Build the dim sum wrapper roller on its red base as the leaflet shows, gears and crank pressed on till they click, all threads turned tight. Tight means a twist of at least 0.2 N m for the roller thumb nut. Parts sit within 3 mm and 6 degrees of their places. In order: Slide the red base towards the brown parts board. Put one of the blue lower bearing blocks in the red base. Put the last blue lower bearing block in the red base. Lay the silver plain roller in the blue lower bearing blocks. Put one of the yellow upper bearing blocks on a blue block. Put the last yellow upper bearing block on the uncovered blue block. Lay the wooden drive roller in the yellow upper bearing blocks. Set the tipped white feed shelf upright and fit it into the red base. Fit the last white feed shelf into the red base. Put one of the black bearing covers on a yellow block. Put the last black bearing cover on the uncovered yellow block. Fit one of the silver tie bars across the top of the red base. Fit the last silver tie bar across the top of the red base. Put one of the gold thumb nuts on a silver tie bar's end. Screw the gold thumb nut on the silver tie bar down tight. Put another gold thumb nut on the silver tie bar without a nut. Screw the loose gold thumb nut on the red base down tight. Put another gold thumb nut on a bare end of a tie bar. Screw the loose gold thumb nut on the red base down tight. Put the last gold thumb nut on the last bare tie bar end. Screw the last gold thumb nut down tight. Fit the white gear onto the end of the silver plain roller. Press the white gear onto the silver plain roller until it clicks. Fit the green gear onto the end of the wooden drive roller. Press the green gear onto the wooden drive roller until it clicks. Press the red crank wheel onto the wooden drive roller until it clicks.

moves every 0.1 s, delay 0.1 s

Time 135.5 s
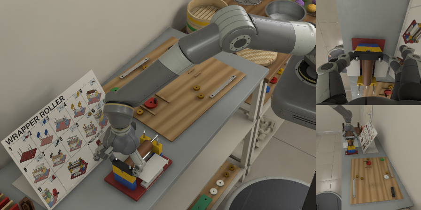C546 R469822493498600499419499559079t500448676i530595677m500550678r470594676e549695508

R501490501
R500480501
R501468502
R503461506500499500500t500485500i500528482m500498500r500529481
R509467521500496499500t500490501i500527483m500490500r500527483
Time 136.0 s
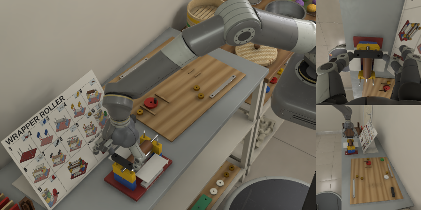C546 R469809494498600499419499559084t500444676i530599675m500552678r470598674e553687509

R515481537500492499500t500497501i500516490r500516490
R518495547500490499500t500507501i500495503m500486499r500495504e508479521
R519503549501490499500t500502499i500506495m500514500r500506495
R520507548501490500500r500508494
R520508549500489500500r500511491
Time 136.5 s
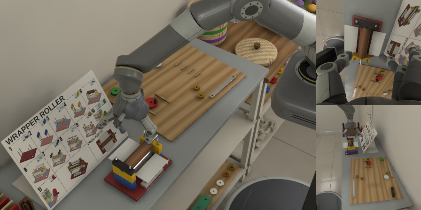C546 R478806515499600499411499546083t500441677i530617663m500547678r470617663e557677518

R519507551500489499500
R519507550500490499500m500502500r500502498
R519507549500490500500i500501499
R518507549500490500500
R518507551501490499500
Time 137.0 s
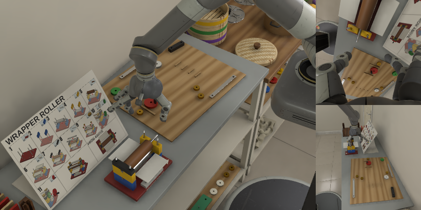C546 R488810542499600499404499526097t500439676i530624657m500559678r470624657e558671534

R517507550501490499500
R516507550500490500500
R516507551500490500500
R516507551500490500500
R515507551500490500500
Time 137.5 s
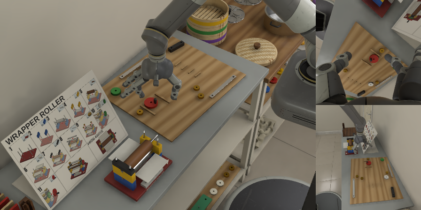C546 R497814570499600499400499507097t500439676i530625657m500559678r470624657e560670551

R514507550500490500500
R514507551501490500500
R513507552501490500500
R512507552500489500500
R512507552500490500500
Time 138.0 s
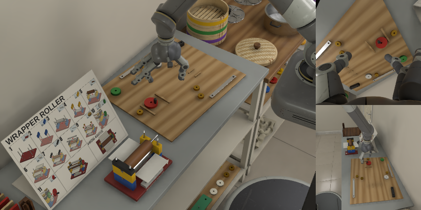C546 R505818599499600499401499486097t500439676i530625657m500559678r470624657e562673569

R511508552500490500500
R510507552501490500500
R509507552501490500500
R508507552500490500500
R508507552500490500500e504519528
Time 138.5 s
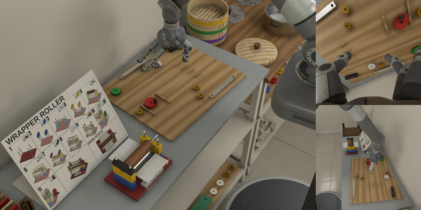C546 R510822627500600499406500467097t500439676i530625657m500559678r470624657e565680587

R507507553501490500500
R506507552501490500500
R507507552501490501500
R507507553501490501500
R507507553500490500500
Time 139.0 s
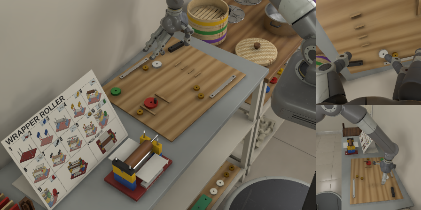C546 R514826656500600500414500449097t500439676i530625657m500559678r470624657e569691603

R506508552500490500500
R506509547501491501500
R505510540501492501500
R503513526501495500500
R501516512501498500500
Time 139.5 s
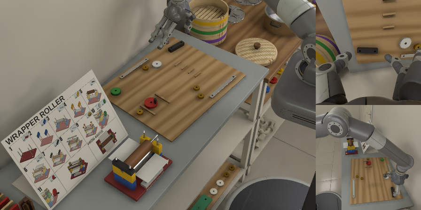C546 R517831681500600499424500435097t500439676i530625657m500559678r470624657e572709617

R500511503
hold
R501499500
hold
R500500500
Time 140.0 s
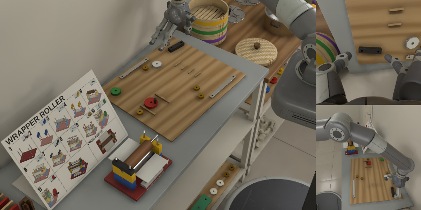C546 R517834683500600500425500434097t500439676i530625657m500559678r470624657e572715618

hold
hold
R498507499
R497514499
R497519499
R498520499
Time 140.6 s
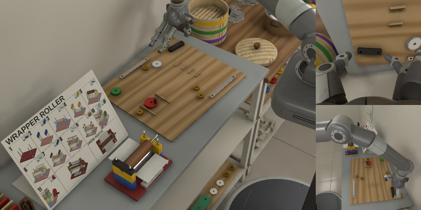C546 R516838683500600500424500434097t500439676i530625657m500559678r470624657e572717619

R499518499
R499515499
R499508500
hold
hold
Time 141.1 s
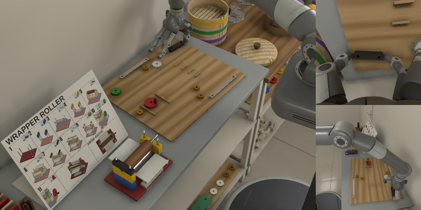C546 R516845683500600500425500434096t500439676i530625657m500559678r470624657e570723619

Rt500504500m500496500
Rt500505500m500495500
Rm500495500
Rm500494500
Rt500502500
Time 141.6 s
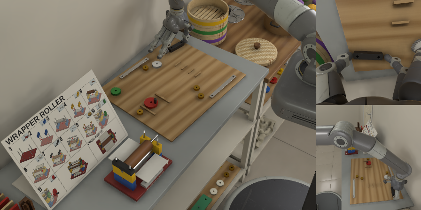C546 R516845682499600500425499434091t500443676i530625657m500557678r470624657e571724619

hold
Rt500503500m500494501
Rt500504500
Rt500505500
Rt500500501
Rt500499500
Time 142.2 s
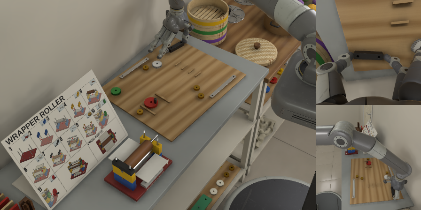C546 R516845682499600500425499434086t500446676i530625657m500555678r470624657e571723619

Rt500499500
Rt500504500i500499501m500494500r500499501
Rt500512499i500494505m500482499r500495504
Rt500520498i500493506m500470496r500493506
Rt500521497i500493506m500470495r500492506
R500500499t500524496i500492506m500469494r500492506
R500492499i500492506r500492506
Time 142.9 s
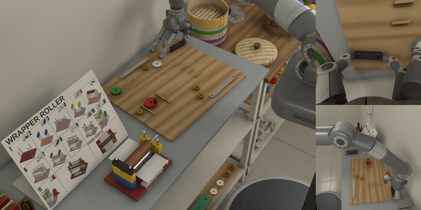C546 R516845683499600500425499434078t500448676i530618663m500549678r470617663e571723620

R500481498i500492506r500492505
R499470490500503500500i500492505r500492505
R497467477500506500500i500492505r500492505
R494475463500509499500i500493504r500492505
R492485451500511499500i500493504r500492504
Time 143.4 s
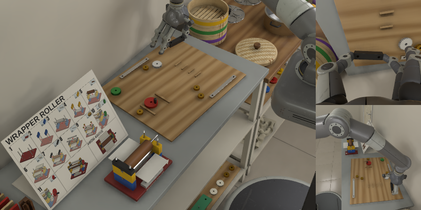C546 R515833676499600500421500439077t500449676i530606671m500549678r470606670e571711616

R492490447500513500500i500494503r500492504
R492490447499513500500r500493504
R493490447499513499500i500496502r500495503
R492490447499513499500i500496502
R491490447499513500500
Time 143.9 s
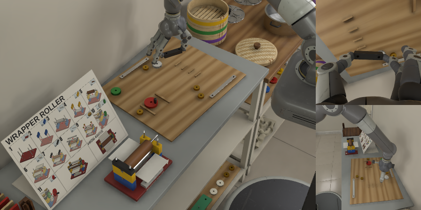C546 R511827647500600500408500460077t500449676i530599675m500549678r470596676e566692602

R492490447500513500500
R493491447500513499500
R492491447499512499500
R492490447499512500500e493484464
R492490447500513500500e494485463
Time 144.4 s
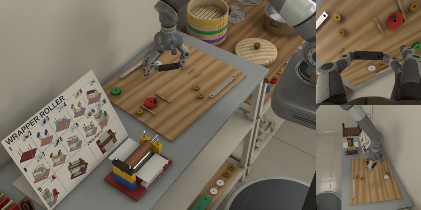C546 R506822618500600500401500484077t500449676i530596676m500550678r470595676e562680584

R492490447500513499500e495486464
R492490447499513499500e496488465
R492491448499513500500
R492491447500512500500
R492490447500512500500
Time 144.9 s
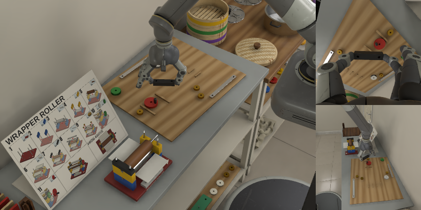C546 R502817589500600500400500510077t500449676i530596676m500550678r470595676e560673564

R492490446499513500500
R492491447499513500500
R492491448500512499500
R492490447500512499500
R492490447500513500500
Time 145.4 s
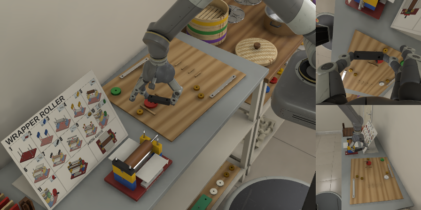C546 R498812559500600500406500533077t500449676i530596676m500550678r470595676e561669545

R492490447500513500500
R493491449500513500500
R493492451500512500500
R493494457499510500500
R495501471499506500500
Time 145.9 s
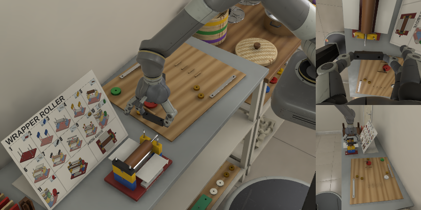C546 R493807531500600500417500555077t500449676i530596676m500550678r470595676e563668528

R498509485500504500500
R499508495
R500503499
hold
hold
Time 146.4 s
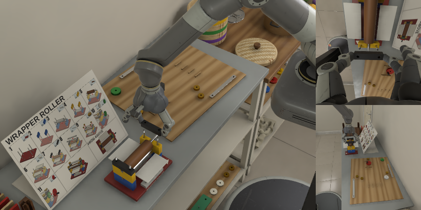C546 R492809525500600500420500560077t500449676i530596676m500550678r470595676e562670523

R500500500
hold
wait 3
R498503496500500502500
R496506492501500504500
R497507493501500503500
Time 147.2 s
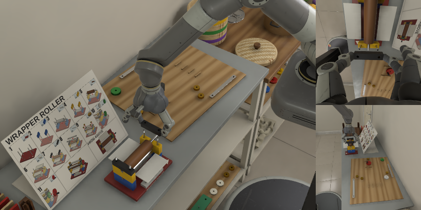C546 R492810524499600500420499559077t500449676i530596676m500550678r470595676e562670522

R498507498
R499508501
R500507501
R501504500
hold
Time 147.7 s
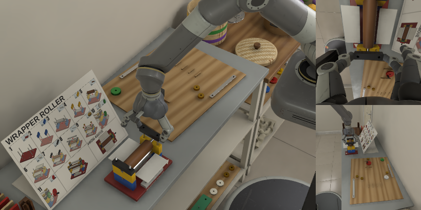C546 R491814523497600501420497559077t500449676i530596676m500550678r470595676e561672521

hold
hold
R500505500
R500511500
R500514500
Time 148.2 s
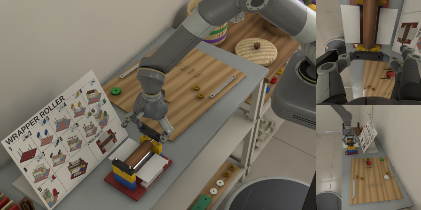C546 R491815523497600501420497559077t500449676i530596676m500550678r470595676e560673521

R500514500
R500511499
R499508499
R499505499
hold
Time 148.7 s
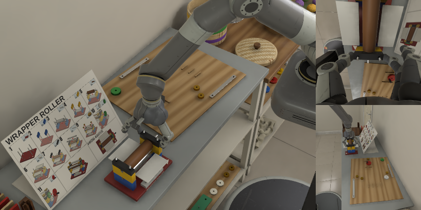C546 R491822523497600501420497560077t500449676i530596676m500550678r470595676e556677520

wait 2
Rt500511499m500484498
Rt500499500m500499500
Rm500501500
R500498499m500499500
R500493500t500485500i500526483r500529481
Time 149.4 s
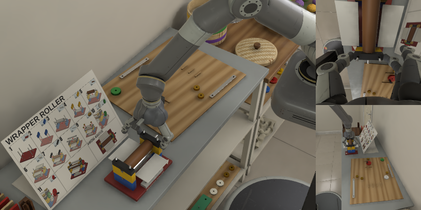C546 R491822522497600501420497560081t500447676i530596676m500552678r470595676e556677520

R500488500t500491501m500488500r500526484
R500482500t500501501i500516490m500478498r500516490
R501479500t500514500i500495503m500468494r500494504
R502481500i500492506m500480497r500492506
R502486499t500497499i500509493m500522501r500509493
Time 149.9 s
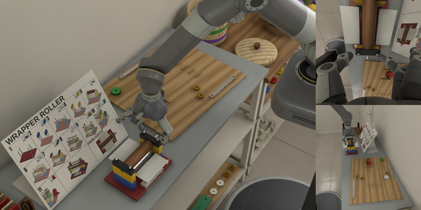C546 R490813523496600501420496559064t500446677i530614666m500534676r470613666e560673521

R501493499i500513490m500532502
Rm500528502
Rm500509500
hold
Rm500499500
Rt500494502m500504501
Rt500486503m500515502
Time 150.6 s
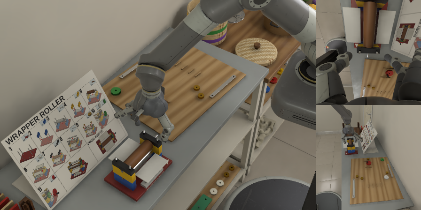C546 R491811522496600501420497559094t500441676i530624657m500558678r470624657e562671521

Rt500477502m500524501
Rt500475500m500523500
Rt500479498m500519498
Rt500488498
Rt500493498
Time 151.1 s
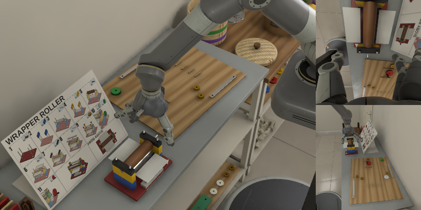C546 R491811522497600501420497559148t500414678i530625657m500585679r470624657e562671521

hold
R500498501500501500500t500502499m500496500
R499493506500505500500t500511500m500488500
R499489513500510500500
R498493525500519500500t500510499m500490499
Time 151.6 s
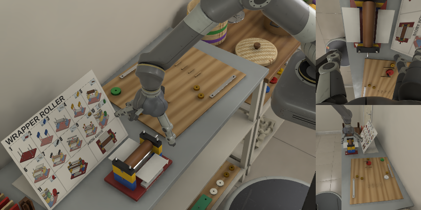C546 R491810523497600501422497562150t500412677i530625657m500585679r470624657e562670521

R497502536500528500500t500508499m500490499
R495508544500535500500t500507500m500490500
R495509547500538500500t500507500m500495500e487512502
R496509548500538500500t500507500m500497500
R495509548500537500500t500500501i500499501m500491501r500499500
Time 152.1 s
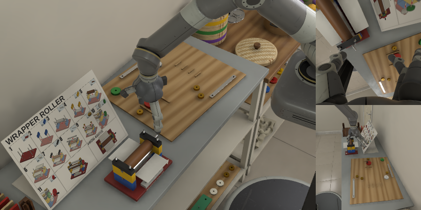C546 R489811546498600502473497596120t500426676i530625657m500570678r470624657e557674524

R495510548500537500500t500498499i500500499m500499500r500500499
R495510549501538500500t500502499r500501499
R495509548501538500500t500505500i500499500m500495500r500501500
R495509548500537500500t500512501i500496504m500482500r500496504
R495510548500537500500t500501500i500501500m500501500r500499501
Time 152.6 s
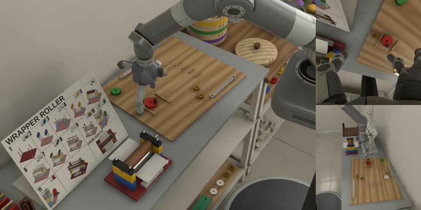C546 R486816569501600503537497593115t500428676i530624657m500567678r470625656e550683528

R495510548500537500500r500501499
R495509548501537501500
R496509548501538501500t500498499
R496509548500538500500
R495510548500537500500
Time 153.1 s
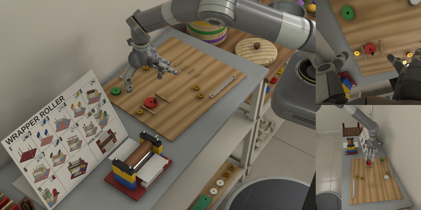C546 R483821596503600502589497545114t500430676i530625657m500567678r470623659e540697537

R495510549500537501500m500501500
R496509548500538501500
R496509548500538501500
R495510547500537501500
R496511544501534500500
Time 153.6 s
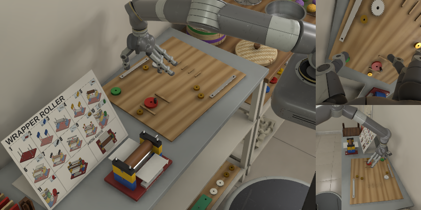C546 R481826622503600499596497473114t500430676i530625657m500568678r470623658e534715553

R497512538501529500500
R498515524500519501500
R499516512500509501500
R499510503
R499503500501500501500
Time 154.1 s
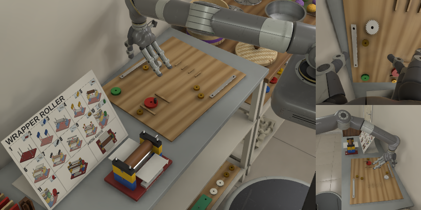C546 R479834639503600497575496434115t500430676i530625657m500568678r470623658e535730568

hold
hold
hold
R499510499
R497519498
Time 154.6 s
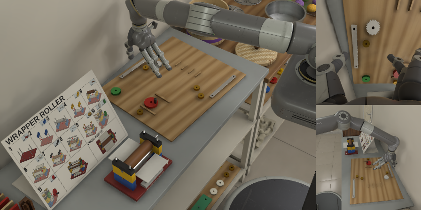C546 R479835639502600498575497434115t500430676i530625657m500568678r470623658e535730568

R498523498500501500500
R498519499
R500514498
R501509498
R502505496
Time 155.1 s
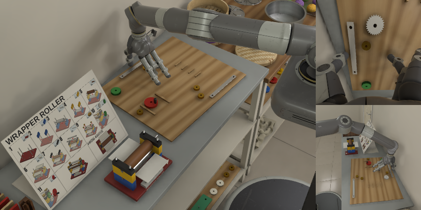C546 R478844638502600498574497433115t500430676i530625657m500568678r470623658e535737570

R502501495
R504500491
R505501489
R505500488t500503501
R506500487t500506502
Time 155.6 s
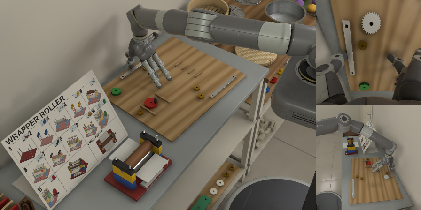C546 R480846635502600499574498433119t500425675i530625657m500568678r470623658e534735566

R506500488
R506500488t500507502e498495486
R505499489t500508501e498497488
R504498491
R502493497t500507500
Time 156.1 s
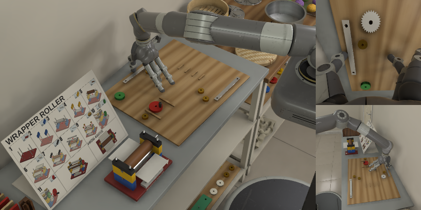C546 R482845629502600499574498433117t500428676i530625657m500568678r470623658e532731558

R500488501t500506500
R499490503t500501500
Rt500497500
hold
hold
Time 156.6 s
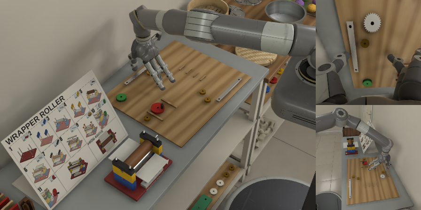C546 R483842628502600498574497433112t500433676i530625657m500568678r470623658e533729558

hold
R497493502500499500500t500508500m500492500
R493489506500499501500t500512500m500489500
R488492513501498501500m500489500
R484499517501497501500m500489500
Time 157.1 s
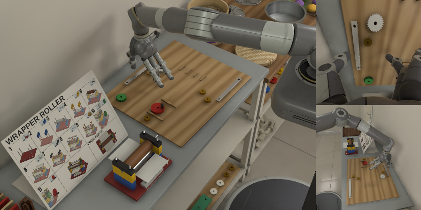C546 R480839630502600498575498434099t500438676i530625657m500560678r470623658e533728559

R485502516501498501500t500504500m500489500
R489503512501499502500t500504499m500488497
R494501506t500506500m500488492
R498500502t500508500m500488486
R499501500500499500500t500509497m500488485
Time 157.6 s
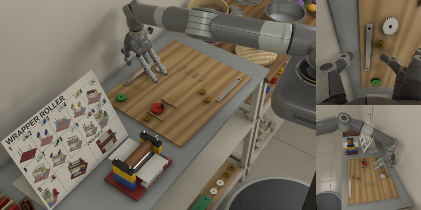C546 R474839637500600500577500436074t500445676i530625657m500543673r470623658e534734567

Rt500511491m500489489
Rt500512486m500490494
R500499500t500512484m500492498
Rt500511488
Rt500508493
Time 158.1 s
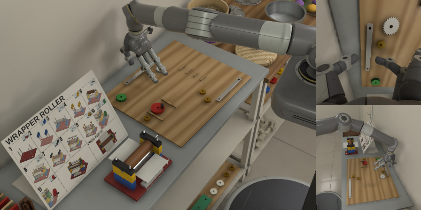C546 R474839637500600500577500437039t500464660i530625657m500526660r470623658e534734567

Rt500506498
Rt500505500
Rt500504501
Rt500497503
R500502500t500502501
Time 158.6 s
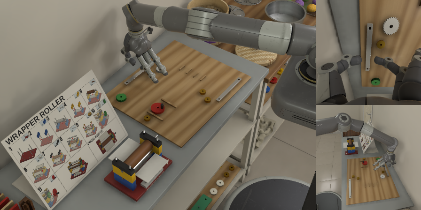C546 R474839637500600500577500437031t500471658i530625657m500525660r470623658e534734567

R500504500
R500505500
R500505500
R501505499
R501505500
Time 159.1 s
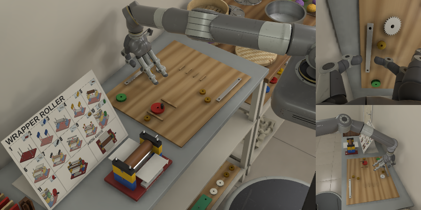C546 R474842637500600500577500437030t500472658i530625657m500525660r470623658e534736568

R500509500
R500515500
R500518500
R500516500
R501510500
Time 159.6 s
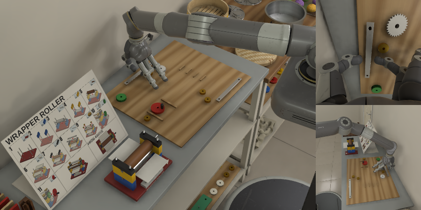C546 R474849636500600500577500437030t500472658i530625657m500525660r470623658e535740569

R500504500
Rm500499500r500501499
Rt500502499i500498502m500495498r500499500
Rt500504498i500494505m500492497r500495504
Rt500508497i500491507m500486494r500493505
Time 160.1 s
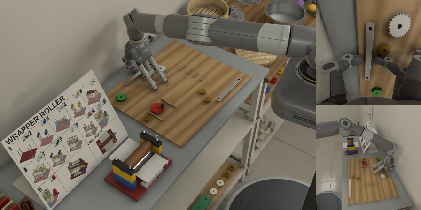C546 R474850637500600500577500437027t500473657i530624658m500523659r470621660e535741569

Rt500511496i500491507m500484493r500492506
Rt500510496i500492506m500487494r500492506
Rt500509497i500492506m500490497r500493506
Rt500510497i500492506m500489496r500493505
R499503501i500492505m500488495
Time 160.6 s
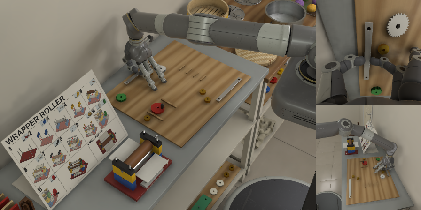C546 R475850636501600499577498437010t500480656i530615665m500513656r470615666e535742570

R499501501t500511496i500492505m500486494
R499497500i500492505m500485493r500492505
R499490500t500511495i500492505m500484492r500492505
R499482499t500512494i500492505m500483491r500492505
R501476490501493501500i500492505r500493504
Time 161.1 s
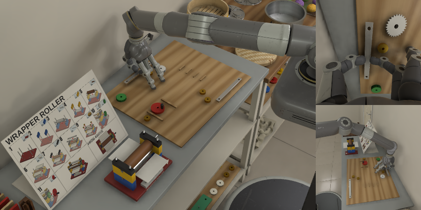C546 R474847636501600499577499437009t500481658i530607670m500513658r470607670e535740569

R505471478501483501500t500513493i500492505m500483490r500494503
R507474463500474500500
R510481453500466500500i500497501r500496502
R511487448500462499500r500496502e503462459
R511488446500461499500
